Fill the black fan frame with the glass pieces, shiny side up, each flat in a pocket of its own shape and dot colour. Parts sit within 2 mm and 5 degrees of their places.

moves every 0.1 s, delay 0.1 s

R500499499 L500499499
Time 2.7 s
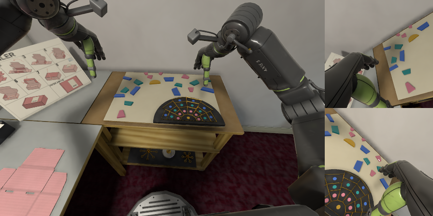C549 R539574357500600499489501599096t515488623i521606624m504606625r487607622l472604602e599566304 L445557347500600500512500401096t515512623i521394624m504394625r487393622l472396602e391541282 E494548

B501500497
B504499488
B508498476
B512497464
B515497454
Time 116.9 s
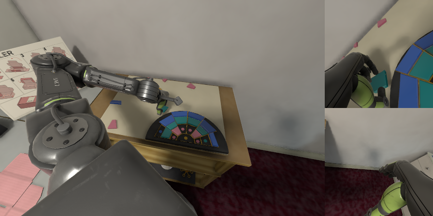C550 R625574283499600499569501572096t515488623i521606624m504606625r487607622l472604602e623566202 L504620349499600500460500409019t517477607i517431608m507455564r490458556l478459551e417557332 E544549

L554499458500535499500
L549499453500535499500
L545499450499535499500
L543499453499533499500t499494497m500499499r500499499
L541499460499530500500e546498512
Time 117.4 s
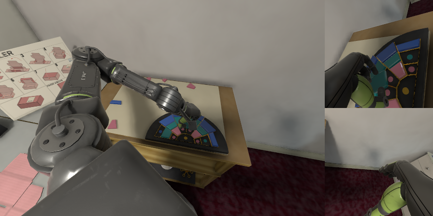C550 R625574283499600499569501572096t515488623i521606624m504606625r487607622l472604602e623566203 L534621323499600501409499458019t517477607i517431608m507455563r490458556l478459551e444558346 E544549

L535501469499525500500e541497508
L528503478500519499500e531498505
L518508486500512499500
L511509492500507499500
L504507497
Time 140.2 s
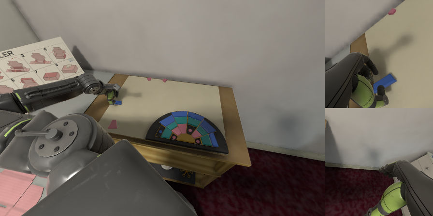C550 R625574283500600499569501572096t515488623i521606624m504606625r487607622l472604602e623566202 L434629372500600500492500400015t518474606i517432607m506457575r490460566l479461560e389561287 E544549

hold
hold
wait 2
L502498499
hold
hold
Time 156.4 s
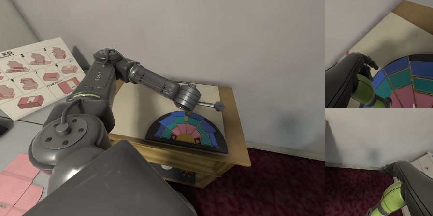C550 R625574283499600499569501572096t515488623i521606624m504606625r487607622l472604602e623566202 L528616342499600499479499402048t516496624i515409625m506457574r490460566l479461559e453560348 E544549

L481499562500479500500t499501500
L482498562500478500500
L482498562500478500500
L482499562500479500500
L481499562500479500500e509497502
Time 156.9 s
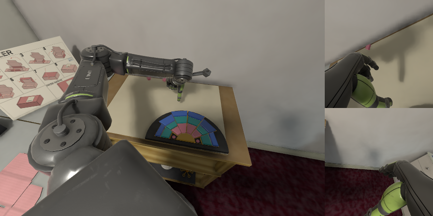C550 R625573283499600499569501572096t515488623i521606624m504606625r487607622l472604602e623565203 L517614379500600498522498403049t516497624i515409625m506457574r490460566l479461559e446558346 E544549

L482499562500479500500
L483502558501481500500
L485507552501482500500
L488511543501485500500
L491514532501489500500
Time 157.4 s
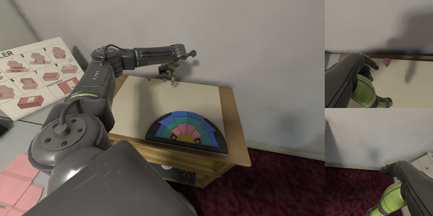C550 R625574283499600499569501572096t515488623i521606624m504606625r487607622l472604602e623566202 L508617408502600497553496416049t516497624i515409625m506457574r490460566l479461559e455559348 E544549

L494515521501493500500
L498513511501496500500
L500507504
hold
hold
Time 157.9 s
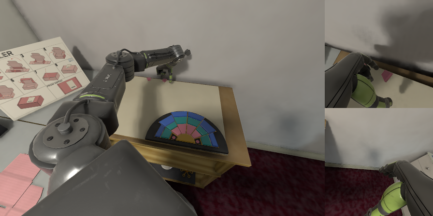C550 R625574283499600499569501572096t515488623i521606624m504606625r487607622l472604602e623566202 L504624419502600497564496423049t516497624i515410625m506457574r490460566l479461559e463563348 E544549

hold
L501503499500500500500
L502508499
L502510499
L500508499
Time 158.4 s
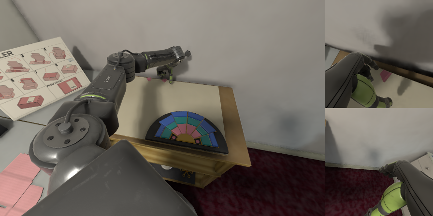C550 R625574283499600499569501572096t515488623i521606624m504606625r487607622l472604602e623566202 L505626419502600497564496423049t516497624i515410625m506457574r490460566l479461559e465565348 E544549

L499505499
L500503498
L502501497
L505499496
L508498494
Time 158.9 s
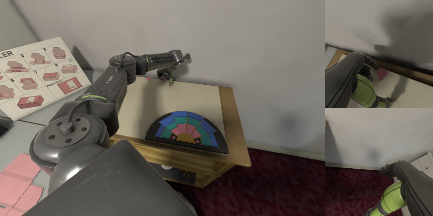C550 R625574283499600499569501572096t515488623i521606624m504606625r487607622l472604602e623566202 L505629419502600497564497423049t516497624i515410625m506457574r490460566l479461559e465566348 E544549

L511498492
L512498491e509497501
L511499492
L509498494
L506498495
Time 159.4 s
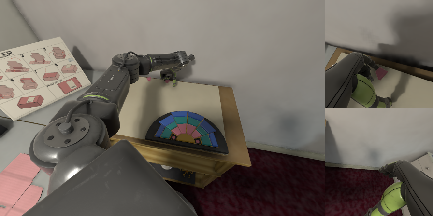C550 R625574283499600499569501572096t515488623i521606624m504606625r487607622l472604602e623566202 L511629416502600498564497423049t516497624i515409625m506457574r490460566l479461559e468565348 E544549

L502497497
L499495499
L499489500
L499485500t500499499i500503496
L499485499t501492493i501512482
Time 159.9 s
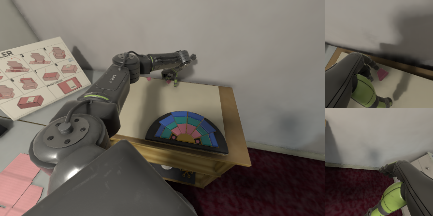C550 R625574283499600499569501572096t515488623i521606624m504606625r487607622l472604602e623566202 L512626415502600498564497423048t516497624i515410625m506457574r490460566l479461559e468563348 E544549

L499486499t500488484i501512483
L499486500500499500500t500490485i501509489
L498487502t500492490i501509498
L498490503501499501500t501491496i501505500
L497494504501498501500i501505500
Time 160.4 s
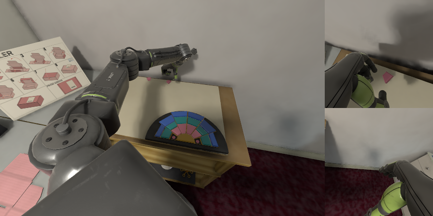C550 R625574283499600499569501572096t515488623i521606624m504606625r487607622l472604602e623566202 L512619416502600498564497424024t516482608i517428608m506457574r490460566l479461559e467561348 E544549

L496503504501497501500t500497499
L496511505501498501500
L497512505501498501500
L497509504501498501500i500502499
L497508503t500498499i500504498m500500498r500500498l500500499
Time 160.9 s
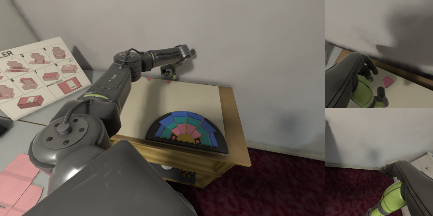C550 R625574283499600499569501572096t515488623i521606624m504606625r487607622l472604602e623566202 L510623419500600499568499426018t516477606i517431608m506457574r490460566l479461559e471563348 E544549

L497509502501499500500t501500500i500501500m500499500r500500501l500500501
L498509501501499500500t501499501i500498501r500500501
L499508501m500500501
Lt500499500
L500500499
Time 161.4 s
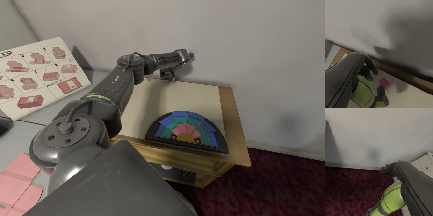C550 R625574283499600499569501572096t515488623i521606624m504606625r487607622l472604602e623566202 L509628420500600500569500427017t517475607i517432608m506456574r490460566l478461560e472566348 E544549

hold
hold
L500491499501499500500
L500484499502498499500
L500482499503495496500
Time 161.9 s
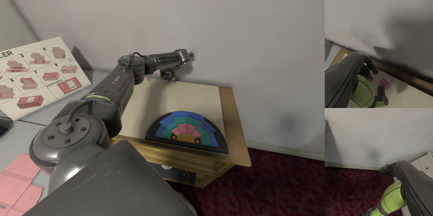C550 R625574283499600499569501572096t515488623i521606624m504606625r487607622l472604602e623566202 L509626420500600501569501428016t517475606i517431608m506457574r490460566l478461560e472565348 E544549

L499486499505492494500
L499498499507491494500e495498501
L500510499507491495500
L500514499505493496500
L500513499503496497500
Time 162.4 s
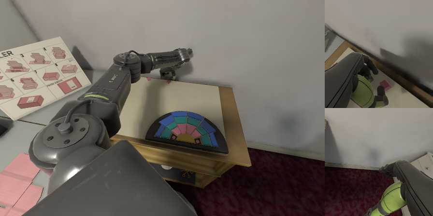C550 R625574283499600499569501572096t515488623i521606624m504606625r487607622l472604602e623566202 L509626421509599513580501440016t517475606i517431608m506457574r490460566l478461560e469565348 E544549

L500506499
L500501498500499500500
hold
hold
L499503499
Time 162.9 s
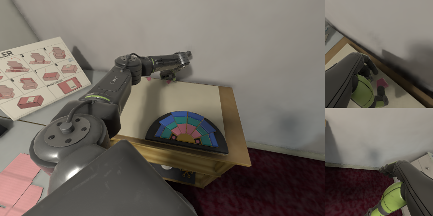C550 R625574283499600499569501572096t515488623i521606624m504606625r487607622l472604602e623566202 L510628421510599514581500441016t517475606i517431608m506457574r490460566l478461560e469566348 E544549

L499508499
L500508499
L501505499
L500503499
Lt500495500i500505500
